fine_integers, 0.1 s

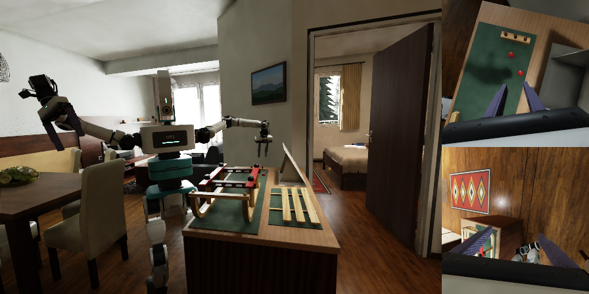R 407 -435 445, 26 32 -91, -60 -69 -42, 128. L 23 736 193, -24 6 -97, 25 97 -1, 44. Base. Camera 1387 -187 504, -92 38 -14, 39 92 -5
40690,-43519,44519,-25574,9496,-1915,12800,2325,73557,19318,-3710,-28661,-367,4416,0,0,0

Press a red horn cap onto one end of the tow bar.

40712,-43502,44521,-25584,9502,-1917,12800,-637,75830,18803,-2270,-28356,-411,4416,-1,-2,0
